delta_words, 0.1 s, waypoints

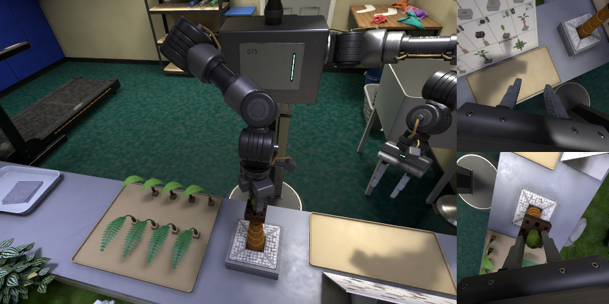R 40 568 425, 0 100 1, 33 1 -94, 33. L 406 572 458, -32 91 -27, -65 0 76, 43. Base. Camera 845, -4 66 75, 100 7 0

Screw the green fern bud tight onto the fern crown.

R left 1 up 1 ccw 42 L right 0 B500500500
